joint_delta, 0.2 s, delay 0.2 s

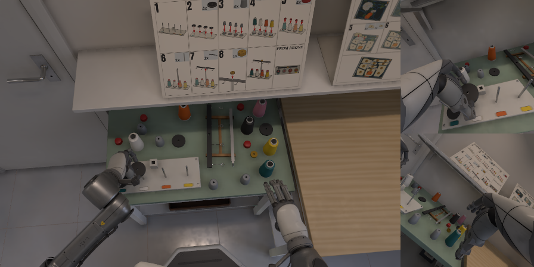R joints -46 27 -26 135 -49 -22 52, 319 -239 948, 55 0 -84, 83 15 54, 104, tips 9 -10 133, 25 112 135, 7 113 135, -11 113 131. L joints 1 37 -39 123 5 -65 70, 491 188 876, 4 -34 -94, -98 -17 2, 30, tips 14 -18 124, 17 -80 123, 7 -49 68, -11 -47 60. Torso joints 848. Base. Camera 151 -5 1884, 41 -3 -91, -8 -100 0

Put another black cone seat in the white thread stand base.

Rt500500500i500500500m500500500r500500500 L498498499491499507498485t501486498i502512496m500500500r500500500 B500500500
